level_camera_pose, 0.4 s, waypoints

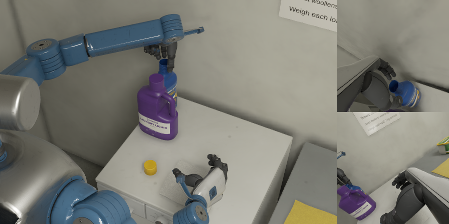R 67 1316 1045, -36 42 83, 92 0 40, 108, tips 21 2 177, 30 132 178, 6 131 178, -18 132 173, -39 132 153. L -33 1237 1511, 0 100 0, 37 0 -93, 69, tips 21 -20 177, 34 -110 178, 8 -110 178, -14 -57 94, -30 -56 84. Camera 2354, -1 71 70, 100 2 0
R517829511464542583592500540108t500500500i500500500m500500500r500500500l500500500 L492809628500600500537500407069t500500500i500500500m500500500r500500500l500500500

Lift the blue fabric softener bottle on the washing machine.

R517829511464542583592500540109i500499500m500501500l500502500 L492813628500600501537500407055t500494500i500508500m501508500
